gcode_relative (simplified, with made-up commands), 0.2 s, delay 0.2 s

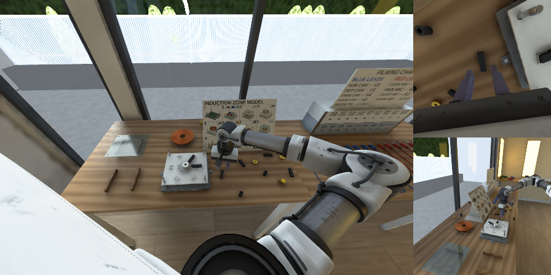R 634 138 68, -1 0 -100, -27 96 0, 33. Base. Camera 245 36 630, 66 32 -68, 44 -90 0

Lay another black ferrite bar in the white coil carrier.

G91 G1 X0.2 Y-0.5 Z-14.3 A0.0 B0.0 C-1.1 S32.7
